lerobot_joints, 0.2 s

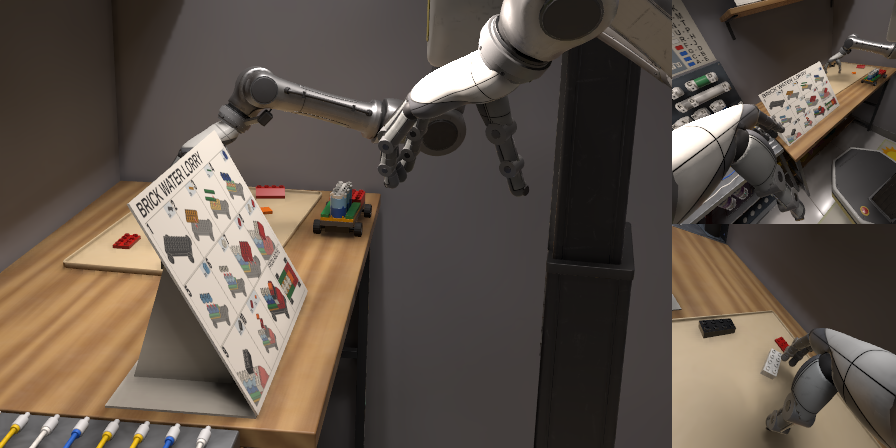R joints 11 18 -18 103 28 -69 -7, 595 -193 79, -2 3 -100, 84 54 0, 83, tips 11 1 134, 25 101 135, 7 101 135, -11 43 71. L joints -57 20 83 136 117 -103 -27, 30 500 345, -7 -33 -94, -98 19 0, 104, tips 9 10 133, 25 -112 135, 6 -113 135, -11 -113 131. Torso joints 873. Base. Camera -87 1430 578, 24 -92 -30, -97 -26 2
{"right_j1.pos": 10.8, "right_j2.pos": 18.0, "right_j3.pos": -18.0, "right_j4.pos": 103.1, "right_j5.pos": 28.0, "right_j6.pos": -69.1, "right_j7.pos": -7.5, "right_grip.pos": 80, "right_thumb_x.pos": 10.5, "right_thumb_y.pos": 1.3, "right_thumb_z.pos": 133.7, "right_index_x.pos": 25.4, "right_index_y.pos": 100.8, "right_index_z.pos": 135.1, "right_middle_x.pos": 6.8, "right_middle_y.pos": 101.0, "right_middle_z.pos": 135.0, "right_ring_x.pos": -10.8, "right_ring_y.pos": 43.2, "right_ring_z.pos": 71.1, "left_j1.pos": -56.5, "left_j2.pos": 19.6, "left_j3.pos": 83.4, "left_j4.pos": 135.7, "left_j5.pos": 117.3, "left_j6.pos": -103.4, "left_j7.pos": -26.9, "left_grip.pos": 100, "left_thumb_x.pos": 8.8, "left_thumb_y.pos": 9.9, "left_thumb_z.pos": 133.1, "left_index_x.pos": 24.9, "left_index_y.pos": -112.5, "left_index_z.pos": 134.8, "left_middle_x.pos": 6.5, "left_middle_y.pos": -112.6, "left_middle_z.pos": 135.3, "left_ring_x.pos": -11.4, "left_ring_y.pos": -113.2, "left_ring_z.pos": 131.3, "t1.pos": 873.0, "forward.pos": 0.0, "left.pos": 0.0, "turn_left.pos": 0.0}

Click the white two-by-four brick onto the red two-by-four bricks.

{"right_j1.pos": 16.9, "right_j2.pos": 15.8, "right_j3.pos": -21.6, "right_j4.pos": 94.4, "right_j5.pos": 28.2, "right_j6.pos": -65.9, "right_j7.pos": -10.5, "right_grip.pos": 80, "right_thumb_x.pos": 10.6, "right_thumb_y.pos": 1.9, "right_thumb_z.pos": 133.7, "right_index_x.pos": 25.4, "right_index_y.pos": 101.0, "right_index_z.pos": 135.1, "right_middle_x.pos": 6.8, "right_middle_y.pos": 101.2, "right_middle_z.pos": 135.0, "right_ring_x.pos": -10.8, "right_ring_y.pos": 43.1, "right_ring_z.pos": 70.9, "left_j1.pos": -56.6, "left_j2.pos": 19.5, "left_j3.pos": 83.5, "left_j4.pos": 135.7, "left_j5.pos": 117.4, "left_j6.pos": -103.5, "left_j7.pos": -26.9, "left_grip.pos": 100, "left_thumb_x.pos": 8.8, "left_thumb_y.pos": 9.9, "left_thumb_z.pos": 133.1, "left_index_x.pos": 24.9, "left_index_y.pos": -112.5, "left_index_z.pos": 134.8, "left_middle_x.pos": 6.5, "left_middle_y.pos": -112.6, "left_middle_z.pos": 135.3, "left_ring_x.pos": -11.4, "left_ring_y.pos": -113.2, "left_ring_z.pos": 131.3, "t1.pos": 873.0, "forward.pos": 0.0, "left.pos": 0.0, "turn_left.pos": 0.0}
